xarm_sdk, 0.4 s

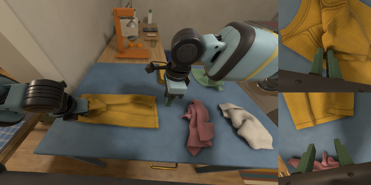R 467 -99 911, 0 0 -100, 100 -1 0, 40. L 426 267 834, 31 8 -95, 26 -97 0, 9. Base. Head 3 48. Camera 220 4 1220, 67 3 -74, 5 -100 0
right.set_servo_cartesian([466.6, -98.6, 911.5, -179.9, 0.2, 89.2])
right.set_gripper_position(310)
left.set_servo_cartesian([425.7, 266.8, 834.2, 179.9, -18.5, 14.9])
left.set_gripper_position(69)
base.move(0.0, 0.0, 0.0)
head.move(3.0, 48.0)

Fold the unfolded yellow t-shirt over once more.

left.set_gripper_position(148)
base.move(-0.2, 0.2, 0.0)
